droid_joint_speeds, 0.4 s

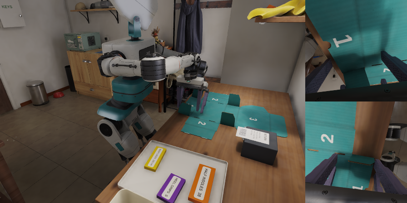R joints 98 26 -96 106 97 -85 -5, 406 -66 63, 0 0 -100, -99 10 1, 96. L joints 68 34 -75 107 88 -70 -30, 406 -5 19, -6 -51 -86, 99 -13 1, 127. Torso joints 279. Base. Camera 582 -931 519, -37 82 -44, 92 40 -2

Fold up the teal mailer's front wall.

[0.05, -0.08, 0.08, -0.39, 0.09, -0.14, -0.31, 0.39, 0.00, 0.00, 0.00, 0.00, 0.00, 0.00, 0.00, 0.00, 0.000, 0.000, 0.000, 0.000]
